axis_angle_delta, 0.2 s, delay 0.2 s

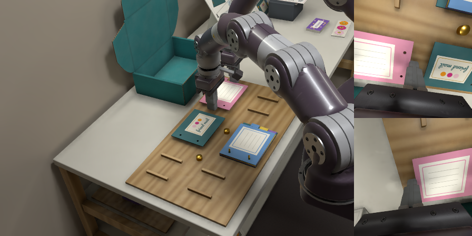R 517 -269 28, 1 0 -100, -1 100 0, 0. L 515 -111 27, 0 0 -100, -1 100 0, 0. Base. Camera -53 789 862, 48 -61 -63, -83 -54 -11

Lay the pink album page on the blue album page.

right position: -0.1 0.5 0.7; rotation: 0.91 0.41 0.03 0.7; gripper: 0.0
left position: 0.0 -0.5 0.8; rotation: -0.96 -0.27 -0.09 0.7; gripper: 0.0
base: 0.0 0.0 0.0
